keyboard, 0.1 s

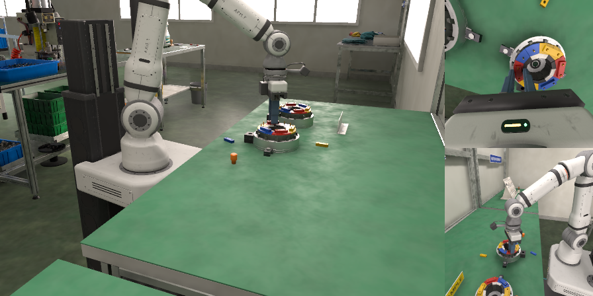R 158 319 1116, 1 100 0, 12 0 -99, 18. Base. Camera 389, 0 35 94, 100 -1 0

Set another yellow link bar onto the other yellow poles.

> d6 r5 s2 e2
